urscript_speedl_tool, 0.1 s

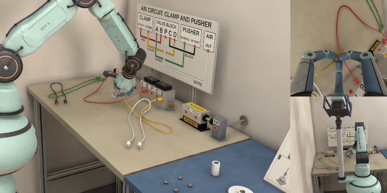R -96 614 1710, -31 81 50, 49 -31 81, 9, tips 0 -14 133, 8 5 130, -12 8 133. Base. Camera 671, 2 34 94, 100 -4 0

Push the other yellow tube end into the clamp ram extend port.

speedl(in_tool([0.086, 0.073, 0.020, -0.19, -0.40, 0.51]), a=5)
rq_move(255)
set_thumb([0.000, 0.000, 0.000])
set_index([0.000, 0.000, 0.000])
set_middle([-0.003, -0.010, -0.005])
set_base([0.000, 0.000, 0.00])
